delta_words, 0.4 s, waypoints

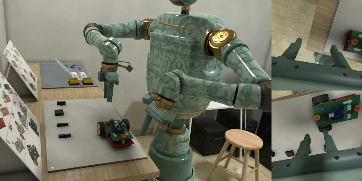R -85 392 1002, -1 100 1, 40 1 -91, 34. L 83 437 766, -31 94 -15, -41 1 91, 76. Base. Camera 1410, 3 33 94, 100 -9 0

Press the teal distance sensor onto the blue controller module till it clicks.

done
